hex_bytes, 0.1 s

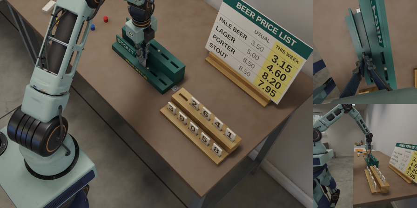R -37 1071 894, 0 100 0, 74 0 67, 5. Base. Camera 1145, 1 84 54, 100 -1 0

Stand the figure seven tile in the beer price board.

7FF8007FC800800800E44800800800
